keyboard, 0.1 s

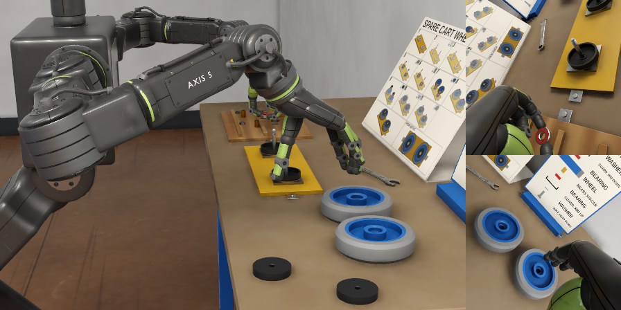R 117 380 1099, 0 100 -1, 94 0 34, 96, tips 15 -12 123, 21 106 124, 4 106 125, -13 107 122, -28 104 102. L 74 475 1730, 2 100 -2, -77 2 64, 10, tips 17 -26 106, 19 -59 108, 6 -44 68, -10 -41 61, -21 -40 55. Base. Camera 508, -1 31 95, 100 2 0

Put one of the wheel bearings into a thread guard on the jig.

L> d1 r17 s14 x2
